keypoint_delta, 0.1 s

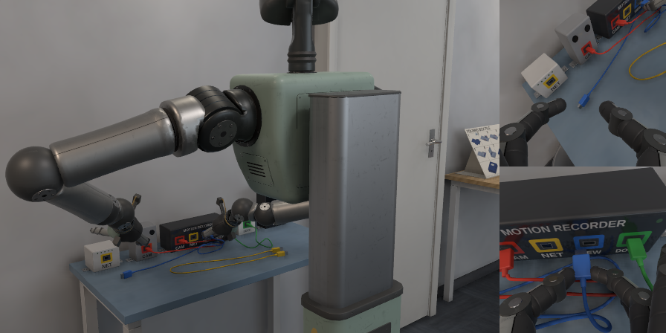R -142 596 1722, -50 59 64, 79 1 61, 12, tips 0 -16 143, 23 87 141, 0 14 145, -23 39 153. L -351 486 1395, -10 56 82, 92 37 -13, 35, tips 0 27 144, 23 -102 129, 0 -26 146, -23 -102 129. Base. Camera 1423, 0 20 98, 100 1 0

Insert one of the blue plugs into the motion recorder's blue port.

R505502507513500509493499494t500536477i500501500m500451460r500539491 L501500501504502499496499501t500501500i500500501m500500500r500500500 B500500500
